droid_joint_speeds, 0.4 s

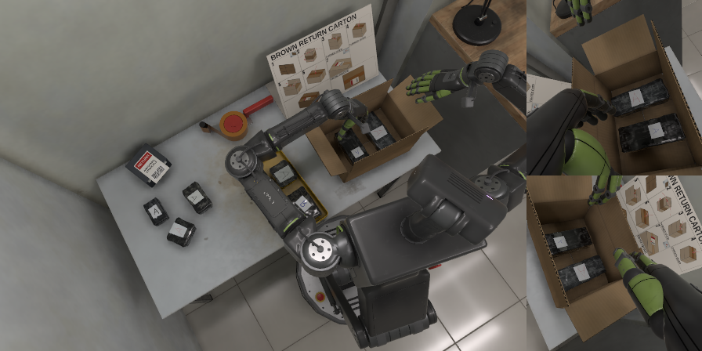R joints 56 72 -33 121 93 -96 1, 365 -307 329, -20 -20 -96, 69 66 -29, 30, tips 55 104 74, 27 143 97, 4 153 102, -17 145 97, -40 123 85. L joints 82 23 -77 105 84 -73 18, 398 -37 273, -18 11 -98, -40 90 17, 89, tips 15 5 124, 21 -99 126, 4 -99 125, -13 -99 122, -28 -99 105. Torso joints 456. Base. Camera -25 319 1482, 29 -3 -96, -31 -95 -6

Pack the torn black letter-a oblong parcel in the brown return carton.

[0.00, 0.01, 0.00, -0.01, 0.01, 0.00, -0.01, 0.69, 0.000, 0.000, 0.000, 0.000, 0.000, 0.000, 0.000, 0.000, 0.000, 0.000, 0.000, 0.000, 0.000, 0.000, 0.000, 0.04, 0.65, -0.04, 0.62, -0.44, -0.12, 1.08, 0.07, 0.000, 0.000, 0.000, 0.000, 0.000, 0.000, 0.000, 0.000, 0.000, 0.000, 0.000, 0.000, 0.000, 0.000, 0.000, -0.002, 0.000, 0.000, 0.000]
